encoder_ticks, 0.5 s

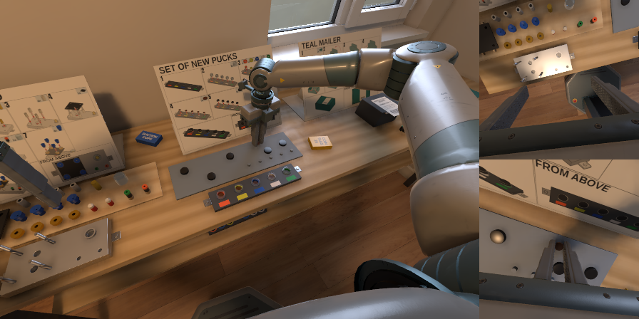R joints 92 41 -104 96 -90 77 -143, 636 -250 780, 0 0 -100, 29 -96 0, 17. L joints 109 63 -80 136 116 -102 77, 388 296 1014, 0 0 -100, 0 -100 0, 128. Torso joints 597. Camera 129 -22 1319, 62 -19 -76, -29 -96 0
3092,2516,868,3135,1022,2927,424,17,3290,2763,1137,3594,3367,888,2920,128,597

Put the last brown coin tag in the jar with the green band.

3133,2617,879,3319,1021,2965,504,12,3291,2763,1137,3594,3367,888,2920,128,597
